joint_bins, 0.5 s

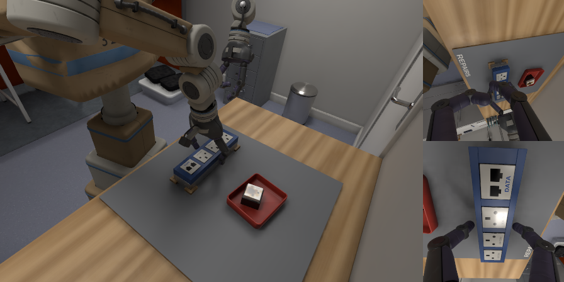R joints 109 19 -123 95 -49 14 3, 429 -141 49, 5 20 -98, -96 26 1, 70, tips 0 -43 146, 0 43 146. L joints 103 20 -97 97 -57 11 -27, 423 26 140, 9 -48 -87, 94 -26 24, 0, tips 0 0 146, 0 -12 108. Torso joints 535. Base. Camera 585 -581 497, -25 71 -66, 93 37 6

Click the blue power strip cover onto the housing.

148 135 138 141 115 141 134 141 128 128 128 128 128 128 128 128 128 128 128 128 128 0 128 128 128 128 128 128 128 128 128 128
